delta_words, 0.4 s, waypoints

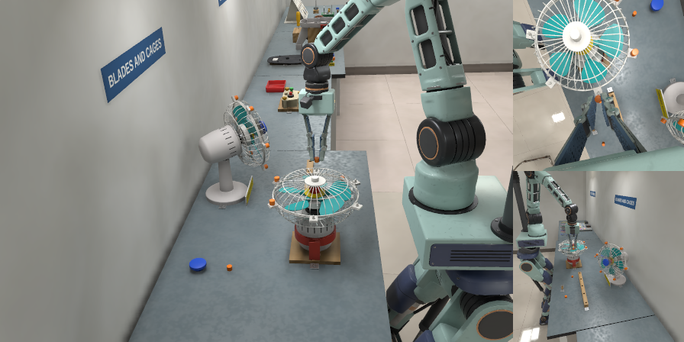R 135 625 1296, -2 99 -12, -98 1 21, 14. Base. Camera 863, -3 46 89, 100 6 0

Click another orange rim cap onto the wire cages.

R left 4 down 9 near 7 tipnear 1 ccw 4 tipleft 1 close 14
